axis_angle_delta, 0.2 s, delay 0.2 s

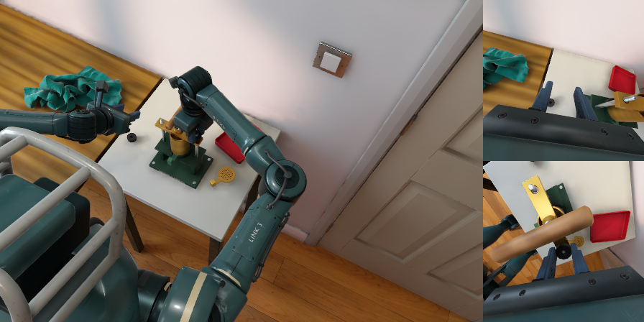R 519 -49 206, 0 0 -100, 94 -33 0, 28. L 546 164 170, 76 -10 -65, -13 -99 0, 41. Base. Camera -45 -272 1138, 49 8 -87, 30 -95 9

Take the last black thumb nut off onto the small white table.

right position: 0.0 -0.1 0.2; rotation: 0.00 0.00 1.00 50.5; gripper: 0.0
left position: -0.1 0.0 0.0
base: 0.0 0.0 0.0
